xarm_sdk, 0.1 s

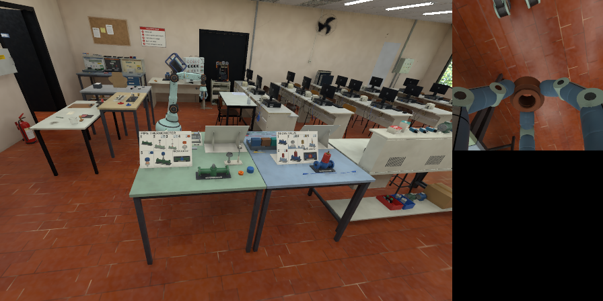R 336 1 1145, -1 0 -100, 76 64 0, 33, tips 0 -25 145, 21 12 145, -21 11 146. Base. Camera 82 -2552 1823, 20 85 -49, 98 -20 7
arm.set_servo_cartesian([336.5, 1.1, 1145.3, -179.9, -0.3, 130.2])
arm.set_gripper_position(197)
arm.move_thumb(0.0, -25.1, 145.4)
arm.move_index(20.8, 12.0, 145.5)
arm.move_middle(-21.3, 11.5, 145.6)
base.move(0.0, 0.0, 0.0)

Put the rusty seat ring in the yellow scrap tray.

arm.set_servo_cartesian([336.0, 1.1, 1146.1, -179.9, -0.3, 130.2])
arm.set_gripper_position(107)
arm.move_thumb(-2.0, -0.2, 133.4)
arm.move_index(-4.1, -1.8, 130.9)
arm.move_middle(8.8, -9.0, 124.1)
base.move(9.4, 0.0, -0.6)
